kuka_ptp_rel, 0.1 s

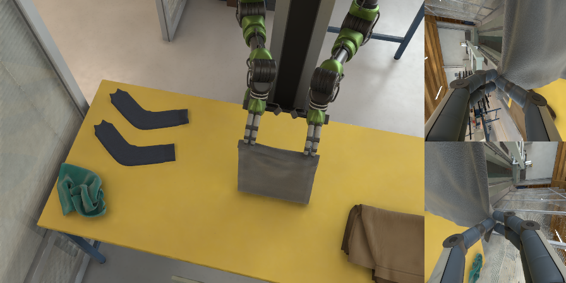R joints -16 8 100 -8 -80 16, 677 -101 1130, 93 -1 -36, 36 0 93, 0, tips 0 -10 144, 12 4 147, -12 4 146. L joints -17 8 100 -8 -80 16, 677 97 1129, 93 0 -36, -36 0 -93, 0, tips 0 9 144, 12 -5 147, -12 -5 146. Torso joints 829. Base. Camera 1325 -36 2328, -45 -14 -88, -23 97 -3

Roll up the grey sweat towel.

R: PTP_REL {A1 -0.40, A2 -1.27, A3 -0.11, A4 -0.28, A5 1.02, A6 0.67}
L: PTP_REL {A1 -0.28, A2 -1.33, A3 0.00, A4 -0.10, A5 1.02, A6 0.39}
